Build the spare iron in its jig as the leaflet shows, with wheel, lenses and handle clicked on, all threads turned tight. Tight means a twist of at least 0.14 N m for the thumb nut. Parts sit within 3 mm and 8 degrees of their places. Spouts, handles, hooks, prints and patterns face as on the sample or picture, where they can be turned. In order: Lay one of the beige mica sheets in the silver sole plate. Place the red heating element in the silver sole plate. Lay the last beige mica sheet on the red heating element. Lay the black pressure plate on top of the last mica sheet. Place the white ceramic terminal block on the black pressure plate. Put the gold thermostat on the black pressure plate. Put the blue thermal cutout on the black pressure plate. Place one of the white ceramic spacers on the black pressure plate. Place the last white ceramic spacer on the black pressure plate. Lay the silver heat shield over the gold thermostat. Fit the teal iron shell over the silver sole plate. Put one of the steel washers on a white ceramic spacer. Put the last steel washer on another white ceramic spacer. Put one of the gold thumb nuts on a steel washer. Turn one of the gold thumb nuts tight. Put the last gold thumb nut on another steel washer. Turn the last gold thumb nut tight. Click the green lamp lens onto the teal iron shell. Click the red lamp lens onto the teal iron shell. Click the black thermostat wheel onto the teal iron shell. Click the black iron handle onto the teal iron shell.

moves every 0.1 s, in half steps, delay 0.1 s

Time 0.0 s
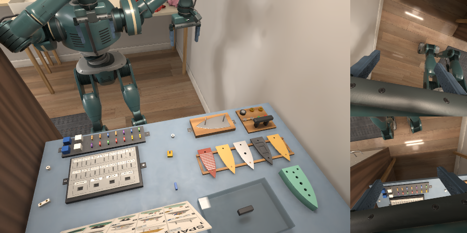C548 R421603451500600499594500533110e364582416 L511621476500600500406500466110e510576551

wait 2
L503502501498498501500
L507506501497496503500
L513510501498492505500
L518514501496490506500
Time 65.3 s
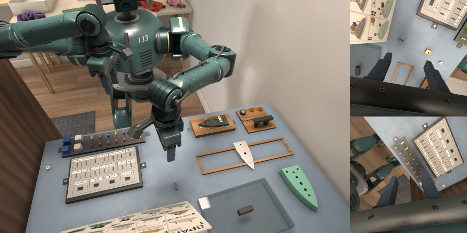C548 R448608381500600499484499401044e375572388 L493630335500600500466501594066e536593394

hold
hold
L498508505500492500474
L497518512500482500500
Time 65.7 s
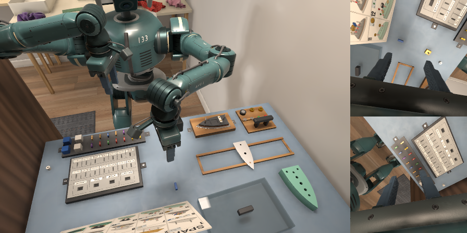C548 R448608381500600499484499401044e375572388 L493631335500600500464501593062e536593394

L499528518500472500500
L502534523500466500500
L502536528502464499500
L502536528502462499500
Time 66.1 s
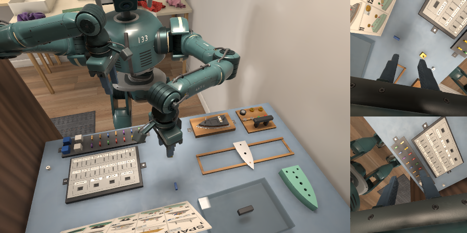C548 R448608381500600499484499401044e375572388 L493638340501600500442501582040e542597396

L501536526500462500500
L502538528500462500500
L502538528500462500500e523510512
L502538528502464499500
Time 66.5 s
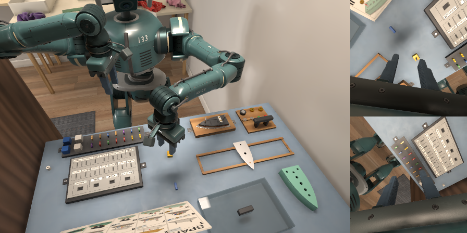C548 R448608381500600499484499401044e375572388 L493648347501600499419501559040e547601398

L502536528503464501500
L502538528501462502500
L502538528500462500500
L501536526500462500500
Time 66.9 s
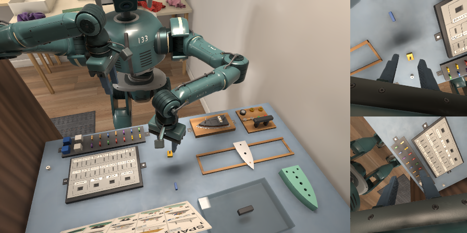C548 R448608381500600499484499401044e375572388 L493656353501600500406501533040e551604400

L501536526500462500500
L502538528502462499500
L502538528503462501500
L501536526501464502500
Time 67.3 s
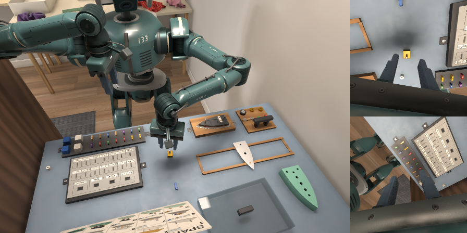C548 R448608381500600499484499401044e375572388 L494663359501600500400500508040e554608402

L501536526500464500500e513510509
L501536526500464500500e510508508
L501530522500470500500
L502520514502480499500
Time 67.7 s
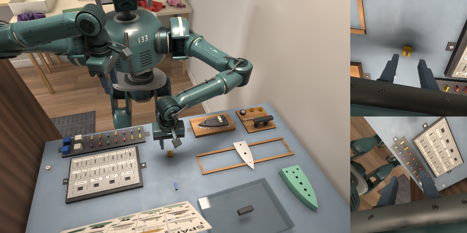C548 R448608381500600499484499401044e375572388 L494671364500600500402500482040e557611404

L501510506500490500500
hold
hold
hold
L502502499502506499500
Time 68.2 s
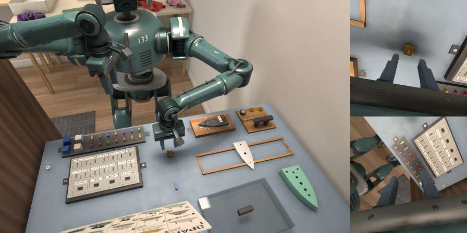C548 R448608381500600499484499401044e375572388 L494672365500600500403500478040e557611405

L501506497500512500500
L502516495500518500500
L504528494500520500500
L501540497500514500500
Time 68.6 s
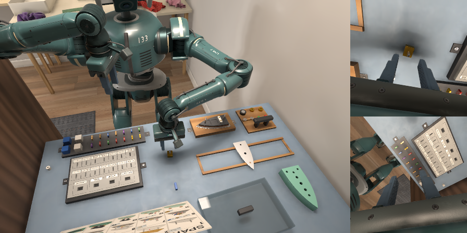C548 R448608381500600499484499401044e375572388 L494675364500600501401501488040e557613405

L499544498
L500536500
L500524500
L500512500
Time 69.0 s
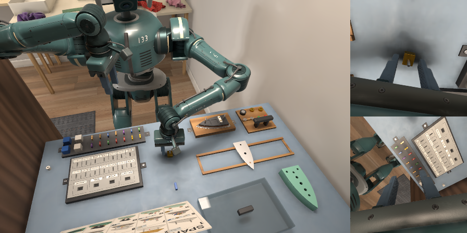C548 R448608381500600499484499401044e375572388 L494684364500600501400501492040e556617404

hold
hold
L500498500500500500492
hold
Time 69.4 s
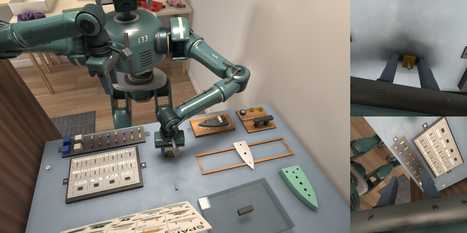C548 R448608381500600499484499401044e375572388 L494684364501600501400501492036e556617404

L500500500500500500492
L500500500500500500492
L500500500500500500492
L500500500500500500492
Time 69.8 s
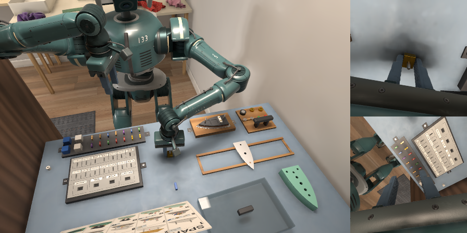C548 R448608381500600499484499401044e375572388 L494684364500600501400501492022e556617404

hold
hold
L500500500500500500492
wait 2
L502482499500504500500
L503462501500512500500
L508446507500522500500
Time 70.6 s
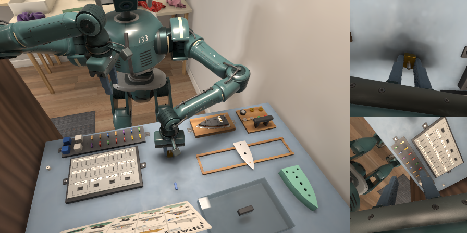C548 R448608381500600499484499401044e375572388 L495681364500600500400501495021e557615405

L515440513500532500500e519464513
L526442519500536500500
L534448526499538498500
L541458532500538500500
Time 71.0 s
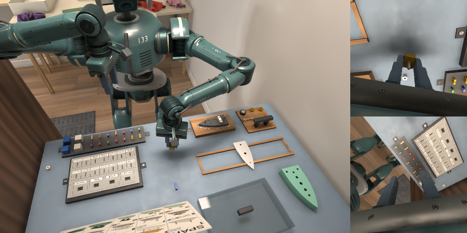C548 R448608381500600499484499401044e375572388 L499669367501600500402501519022e562609409

L547468536500536500500
L552476538500536500500
L554480542500536500500
L554486542500536500500
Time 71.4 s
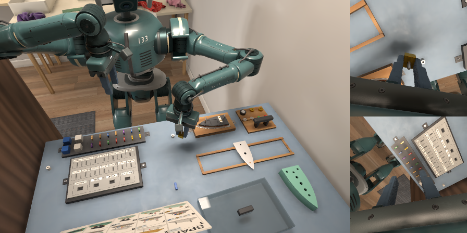C548 R448608381500600499484499401044e375572388 L511661377500600500413500549021e572607421

L554492542499538498500
L555496543501538497500
L556496543502536499500
L556496541500536500500e528496573
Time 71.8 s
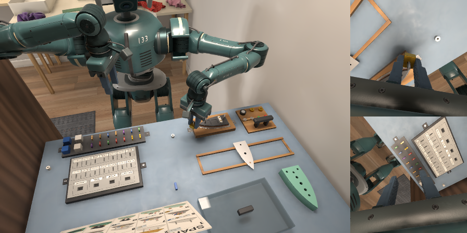C548 R448608381500600499484499401044e375572388 L523660386501600500430501572021e580608436

L554498542500536500500
L554498542500538500500
L555500543500538500500
L555502543500536500500
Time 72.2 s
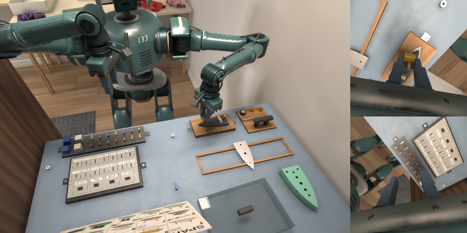C548 R448608381500600499484499401044e375572388 L534659395500600499450501587021e584608453

L553510540501536497500
L542534529501532497500
L526554519500526500500
L513558509500516500500
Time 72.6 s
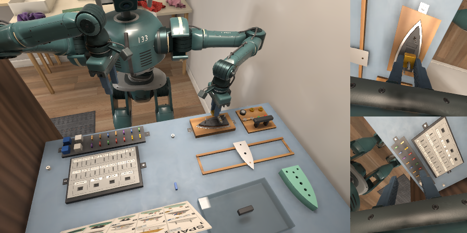C548 R448608381500600499484499401044e375572388 L544666403500600500476500597021e585610466

L503550503
L500528500
hold
hold
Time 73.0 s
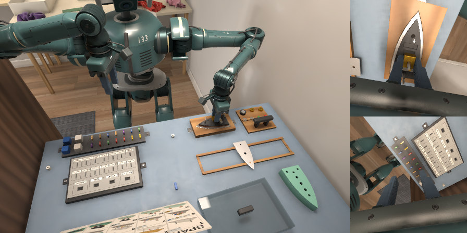C548 R448608381500600499484499401044e375572388 L545673403500600500478500598021e585611466

hold
hold
L499508498500498500500
L498516496500496500500
L498518496
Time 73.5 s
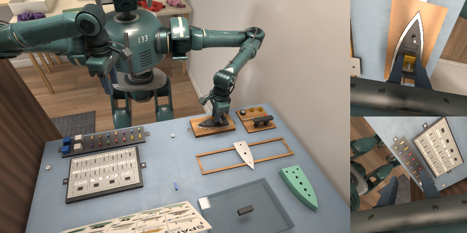C548 R448608381500600499484499401044e375572388 L545675403500600500477501597021e585611466

L500514500
L500508500
hold
hold
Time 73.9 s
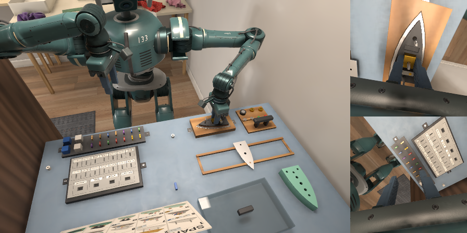C548 R448608381500600499484499401044e375572388 L545676403501600500477500597021e585611465

L499504498501500502510
hold
hold
hold
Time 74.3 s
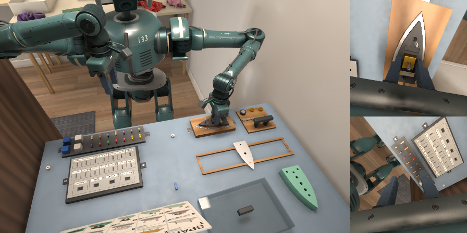C548 R448608381500600499484499401044e375572388 L544677403500600500476500597031e585611465

L500486500
L501462502
L499436498500500500511
L494414492
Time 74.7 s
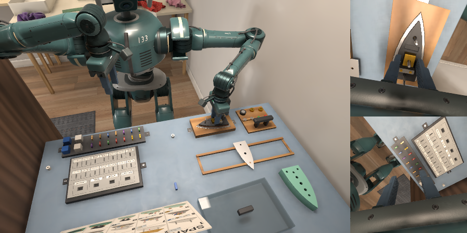C548 R448608381500600499484499401044e375572388 L545671403500600500477500597031e585610466

L484408474
L470418452
L456440432e487478403
L450460417e477470390
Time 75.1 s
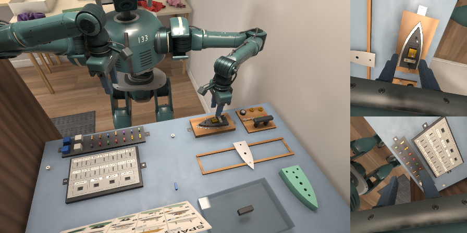C548 R448608381500600499484499401044e375572388 L538651393500600500476500597042e584607451

L446474410e468474389
L444488409
L442496410
L441500408
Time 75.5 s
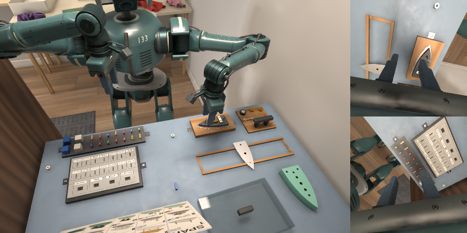C548 R448608381500600499484499401044e375572388 L528647375500600501476499597042e576603428

L443504407
L443508407498502501500
L444514409
L446524408
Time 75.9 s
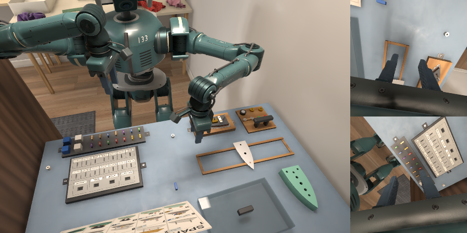C548 R448608381500600499484499401044e375572388 L515648355500600501477499597042e561602409

L448538414e426506439
L450552419
L460568430
L469586446
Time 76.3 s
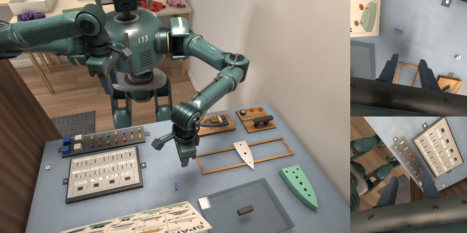C548 R448608381500600499484499401044e375572388 L504657336500600501477499597042e545606396

L482586464
L492572482
L499546494
L502520499
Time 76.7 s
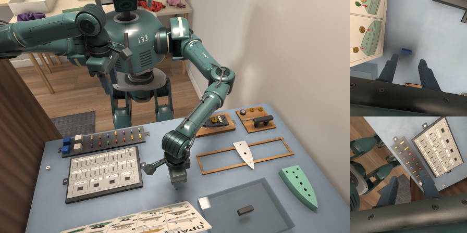C548 R448608381500600499484499401044e375572388 L500673330501600500477500597042e539614393

hold
hold
hold
hold
L504514498
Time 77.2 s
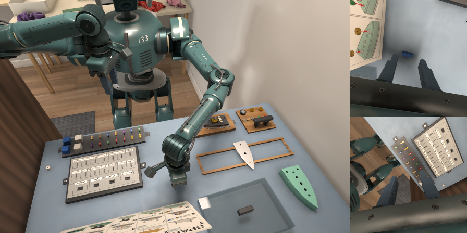C548 R448608381500600499484499401044e375572388 L500675330500600500477500597042e539614394

L505530496500502500500
L503538497500504500500
L501536497
L499530498e496504500
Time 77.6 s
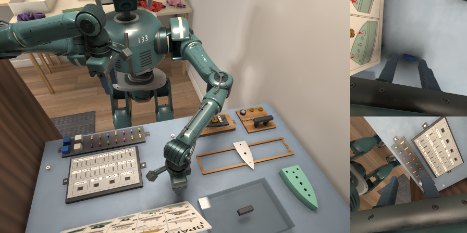C548 R448608381500600499484499401044e375572388 L501683329501600500479500598042e538618394

L500520500e497502499
hold
L500502500
hold
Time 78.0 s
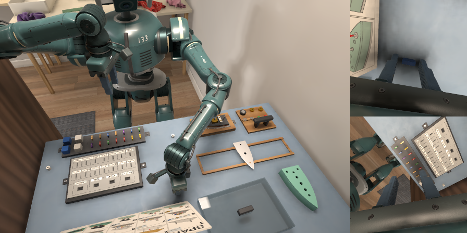C548 R448608381500600499484499401044e375572388 L501684329501600500479500598042e538618393

L500500500500500500493
hold
hold
L500500500500500500493
hold
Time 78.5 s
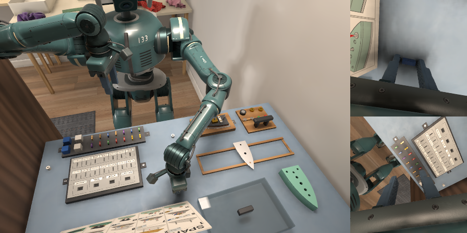C548 R448608381500600499484499401044e375572388 L501684329501600500479500598031e538618393

L500500500500500500493
hold
hold
L500500500500500500493
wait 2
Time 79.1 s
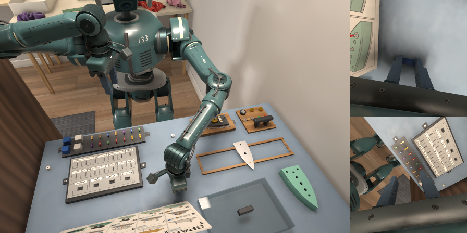C548 R448608381500600499484499401044e375572388 L501684329501600500479500598025e538618393

L500476500
L504450505
L512428523
L524422544
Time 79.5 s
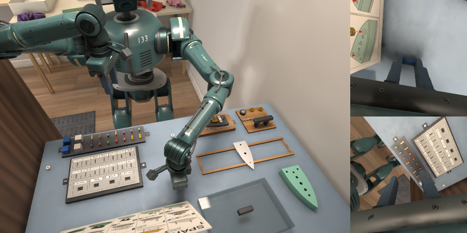C548 R448608381500600499484499401044e375572388 L502675331501600500479501598025e542614395

L536432565
Re502500499 L542448580e578470551
L546464587502500499500e577476560
L548478592e573488564
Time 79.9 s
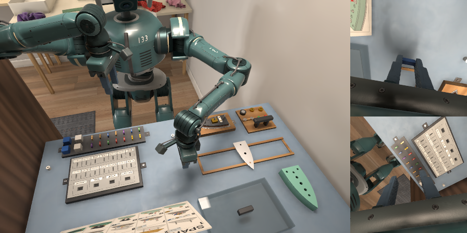C548 R448608381500600499484499401044e375572388 L511663347501600499479501598025e558607406

L550488596e569496570
L552492595e565500576
L552496595e562502584
L552498595e555500589
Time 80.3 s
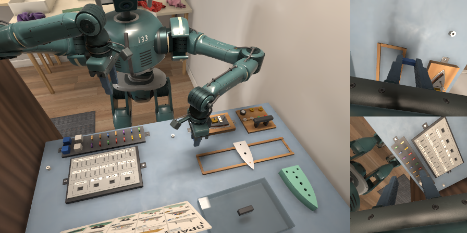C548 R448608381500600499484499401044e375572388 L523660371501600499479501598025e573607423

L550498596502502499500
L549498594
L551500593
L550508592
